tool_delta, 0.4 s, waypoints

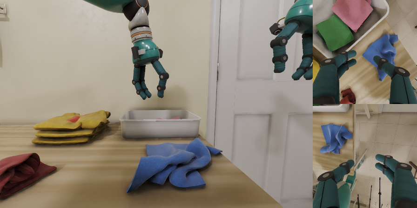R 303 -47 306, -20 98 0, 96 19 18, 50, tips 0 -34 146, 12 33 147, -12 33 147. L -11 8 408, 19 98 10, 75 -8 -66, 40, tips 0 29 146, 12 -28 147, -12 -28 146. Base. Head 0 6. Camera 950, 0 10 99, 100 0 0

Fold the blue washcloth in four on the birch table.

R500500500500500500501t500500500i500500500m500500500 L467527533503487548501t500500500i500500500m500500500 B500500500
